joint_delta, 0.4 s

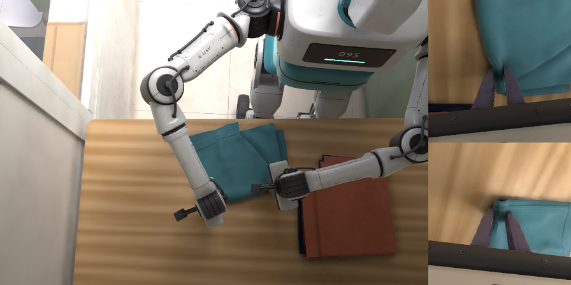R joints 103 42 -125 81 -73 75 104, 493 -315 21, -15 -5 -99, -94 -31 15, 26. L joints 82 -9 -93 61 -87 83 -1, 431 -123 22, -14 -8 -99, -94 -31 15, 19. Torso joints 303. Base. Camera 613 -289 1193, -25 -2 -97, -9 100 0

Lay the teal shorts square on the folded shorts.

R518531496549478479521488 L510500491535485497537492 B500500500
